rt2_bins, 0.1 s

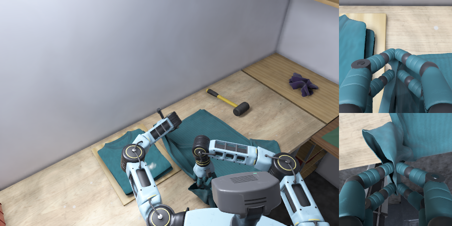R 343 115 1028, -15 -14 -98, 57 -82 3, 0, tips 19 -9 129, 19 7 129, -19 8 130, -19 -6 129. L 670 398 986, 43 44 -78, 71 -70 0, 0, tips 19 4 131, 19 -5 132, -19 -8 130, -19 10 130. Base. Camera -247 106 2049, 69 17 -71, 20 -98 -5

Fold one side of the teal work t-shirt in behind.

0 134 121 129 127 130 135 255 128 128 128 128 128 128 128 128 128 128 128 128 131 125 128 128 128 128 255 128 128 128 128 128 128 128 128 128 128 128 128 128 128 128
